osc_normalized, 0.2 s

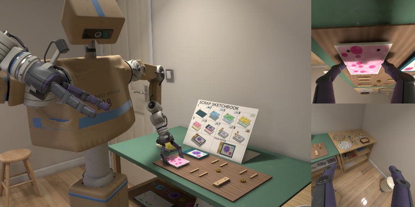R 318 -412 481, 80 28 -53, 40 -91 13, 126, tips 0 -74 146, 0 74 147. L 199 388 25, 47 -25 -85, 47 88 0, 84, tips 0 53 146, 0 -48 147. Base. Camera 638 -857 597, -39 90 -20, 92 39 -3

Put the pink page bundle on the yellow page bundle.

[0.002, 0.000, 0.000, 0.000, 0.000, 0.000, -1.00, 0.000, 0.000, 0.000, 0.000, 0.000, 0.000, -0.016, 0.026, 0.068, 0.000, 0.000, 0.000, -0.10, 0.000, 0.000, 0.000, 0.000, 0.000, 0.000, 0.000, 0.000, 0.000]
